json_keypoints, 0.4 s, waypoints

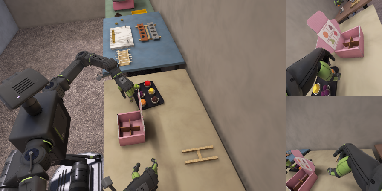R 492 -343 218, 13 86 -49, 97 0 26, 28, tips 15 17 124, 15 76 126, 6 43 74, -10 40 66, -21 39 60. L 458 141 99, 13 -16 -98, -55 81 -20, 32, tips 15 -14 125, 15 -79 125, 6 -43 74, -10 -40 65, -21 -39 59. Base. Camera 481 -704 923, 6 72 -69, 98 -16 -8
{"right": {"points": [476.1, -446.7, 276.4, 469.0, -343.0, 211.9, 515.1, -343.2, 224.2], "thumb": [15.2, 16.8, 124.4], "index": [15.4, 75.6, 125.5], "middle": [6.3, 43.4, 74.3], "ring": [-10.1, 39.9, 66.1], "little": [-21.5, 38.7, 59.7]}, "left": {"points": [443.5, 160.6, 216.5, 444.2, 162.6, 93.8, 472.7, 120.2, 104.4], "thumb": [15.0, -14.1, 124.6], "index": [15.3, -79.0, 125.4], "middle": [6.1, -43.5, 73.9], "ring": [-9.9, -40.1, 65.5], "little": [-20.8, -39.2, 59.1]}, "base": [0.0, 0.0, 0.000]}

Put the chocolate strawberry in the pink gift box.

{"right": {"points": [476.2, -446.7, 276.4, 471.5, -343.0, 212.5, 512.9, -343.1, 223.6], "thumb": [15.2, 20.3, 124.4], "index": [15.4, 73.5, 125.1], "middle": [6.3, 43.5, 74.2], "ring": [-10.1, 40.6, 66.0], "little": [-20.7, 39.4, 59.7]}, "left": {"points": [492.9, 199.0, 202.9, 481.5, 195.7, 80.1, 525.4, 160.0, 90.4], "thumb": [15.1, -10.3, 124.3], "index": [15.4, -83.3, 125.4], "middle": [6.1, -43.5, 74.9], "ring": [-9.7, -40.2, 66.8], "little": [-20.8, -39.0, 59.4]}, "base": [-0.1, -0.1, 0.000]}
